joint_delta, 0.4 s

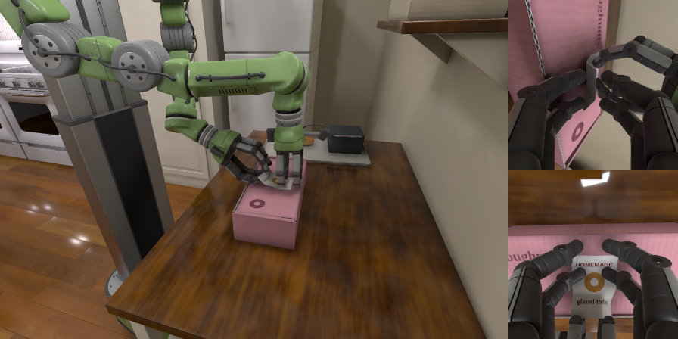R joints -28 21 46 25 146 106 -114, 567 64 95, 7 3 -100, 32 -95 0, 20, tips 19 -18 147, 18 18 146, -18 17 146, -18 -17 146. L joints -46 -23 26 91 101 78 51, 494 43 111, 86 21 -47, 44 14 88, 15, tips 19 16 147, 18 -16 146, -18 -17 148, -18 16 146. Torso joints 777. Base. Camera 800 -459 444, -48 73 -49, 84 54 -3

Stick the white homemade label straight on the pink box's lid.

R501493488507511477512501t500499500i500499500m500506504r500490504 L483493503508494515501501t500500500i500500500m500504497r500500500 B500500500
